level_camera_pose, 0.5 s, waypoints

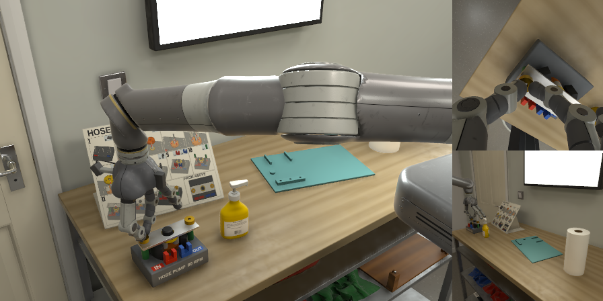R -189 584 759, 0 100 0, 35 0 94, 1, tips 0 -13 176, 30 109 169, 0 11 178, -30 109 169. Base. Camera 1535, -1 46 89, 100 1 0
R453646440500600500535500594001t500500500i500500500m500500500r500500500 B500500500

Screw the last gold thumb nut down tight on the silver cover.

R453646439500600500599500517001t500515492i500488506m500476487r500490506
